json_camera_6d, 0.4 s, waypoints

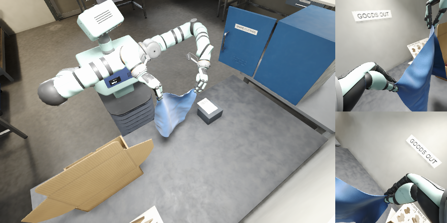R -33 -60 688, 28 68 67, 63 40 -67, 0, tips 11 35 105, 18 43 106, 3 41 105. L 142 -108 846, -39 79 47, -35 -60 72, 0, tips 11 -33 106, 17 -42 106, 3 -41 106. Base. Camera 925, -7 -60 -79
{"right": {"position": [-0.033, -0.060, 0.688], "rotation": [0.724, -0.611, 0.319, 0.630, 0.399, -0.666], "gripper": 0.000, "thumb": [0.011, 0.035, 0.105], "index": [0.018, 0.043, 0.106], "middle": [0.003, 0.041, 0.105]}, "left": {"position": [0.142, -0.108, 0.846], "rotation": [-0.852, -0.111, -0.511, -0.352, -0.601, 0.717], "gripper": 0.000, "thumb": [0.011, -0.033, 0.106], "index": [0.017, -0.042, 0.106], "middle": [0.003, -0.041, 0.106]}, "base": [0.000, 0.000, 0.000]}

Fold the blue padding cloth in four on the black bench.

{"right": {"position": [-0.042, -0.039, 0.715], "rotation": [0.744, -0.608, 0.279, 0.604, 0.431, -0.671], "gripper": 0.000, "thumb": [0.014, 0.048, 0.101], "index": [0.017, 0.034, 0.103], "middle": [0.003, 0.037, 0.103]}, "left": {"position": [0.151, -0.112, 0.843], "rotation": [-0.904, -0.018, -0.428, -0.339, -0.581, 0.740], "gripper": 0.000, "thumb": [0.014, -0.052, 0.101], "index": [0.016, -0.032, 0.102], "middle": [0.004, -0.035, 0.104]}, "base": [0.000, 0.000, 0.000]}
